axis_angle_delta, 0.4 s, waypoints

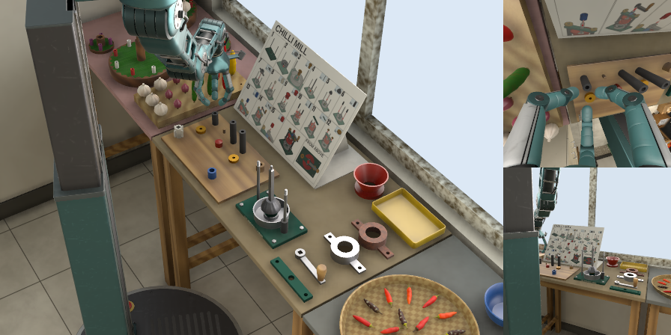R 247 446 94, -4 -24 -97, -17 -96 24, 30, tips 0 -24 152, 20 12 152, -20 12 153. Base. Camera 38 -1448 1590, 12 72 -68, 99 -17 0

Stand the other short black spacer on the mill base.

position: 0.1 -0.1 -2.5; rotation: 0.91 0.19 -0.37 0.2; gripper: 3.0; thumb: 0.0 0.0 0.0; index: 0.0 0.0 0.0; middle: 0.1 0.0 0.0
